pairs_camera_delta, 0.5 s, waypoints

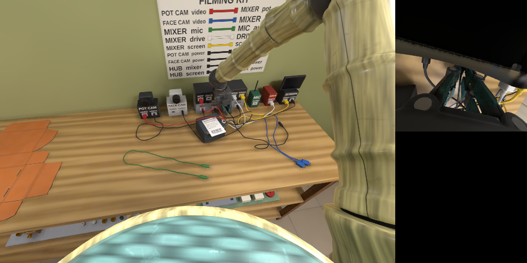R 169 -125 911, 33 51 80, 93 -34 -17, 12. Base. Head 3 48. Camera 640, 0 -67 -74

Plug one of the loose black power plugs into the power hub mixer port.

position x=-1 y=-6 z=+4 rotation rx=+0.9 ry=-0.6 rz=+0.3 grip=-11 | base forward=+0 left=+0 turn_left=+0.1
